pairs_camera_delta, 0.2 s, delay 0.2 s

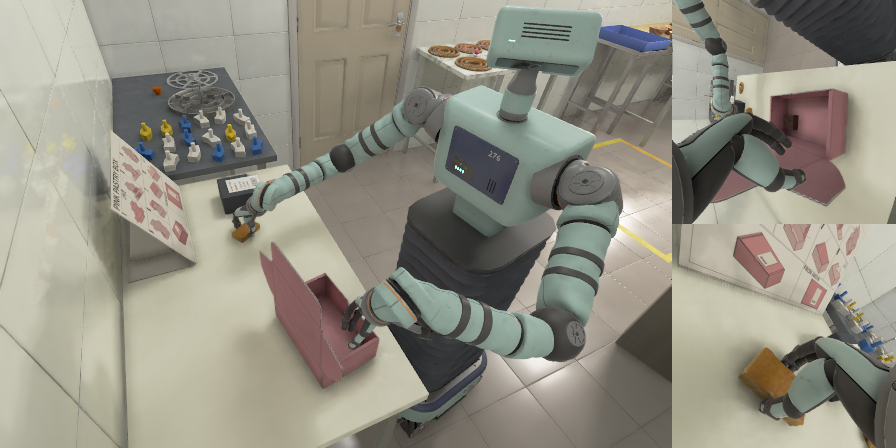R -300 20 1240, -4 74 67, -85 -38 37, 43, tips 12 11 105, 18 66 105, 4 67 105. L 29 215 731, -43 82 38, 11 47 -88, 32, tips 13 -17 104, 18 -62 105, 4 -62 105. Base. Camera 871, 5 -74 -67

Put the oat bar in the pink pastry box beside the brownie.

R: position x=+0 y=-3 z=-3 grip=-15 thumb thumb_x=+0 thumb_y=+6 thumb_z=+0 index index_x=+0 index_y=-4 index_z=+0 middle middle_x=+0 middle_y=-2 middle_z=-1 | L: position x=+0 y=+0 z=+0 grip=+1 thumb thumb_x=+0 thumb_y=+0 thumb_z=+0 index index_x=+0 index_y=+0 index_z=+0 middle middle_x=+0 middle_y=-1 middle_z=-1 | base forward=+0 left=+0 turn_left=+0.0
